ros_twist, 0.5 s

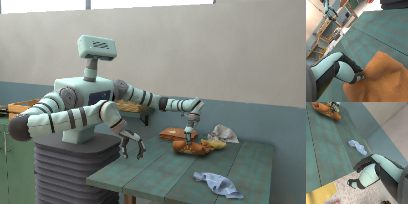R 460 -278 941, 0 0 -100, 86 50 0, 31, tips 13 17 104, 18 61 105, 4 61 105. L 542 191 875, 0 13 -99, -1 99 13, 0, tips 13 -27 104, 18 -39 105, 3 -39 106. Base. Camera 945 -1202 1324, -40 90 -16, 91 41 3

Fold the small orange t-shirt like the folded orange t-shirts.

right_twist: {linear: {x: 0.000, y: 0.000, z: 0.000}, angular: {x: 0.00, y: 0.00, z: 0.00}}
right_gripper: {position: 0.032}
right_thumb: {thumb_x: 0.000, thumb_y: 0.000, thumb_z: 0.000}
right_index: {index_x: 0.000, index_y: 0.000, index_z: 0.000}
right_middle: {middle_x: 0.000, middle_y: 0.000, middle_z: 0.000}
left_twist: {linear: {x: -0.011, y: 0.061, z: 0.079}, angular: {x: -0.06, y: 0.01, z: 0.04}}
left_gripper: {position: 0.000}
left_thumb: {thumb_x: 0.000, thumb_y: 0.000, thumb_z: 0.000}
left_index: {index_x: 0.000, index_y: 0.000, index_z: 0.000}
left_middle: {middle_x: 0.000, middle_y: 0.000, middle_z: 0.000}
cmd_vel: {linear: {x: 0.000, y: 0.000}, angular: {z: 0.000}}
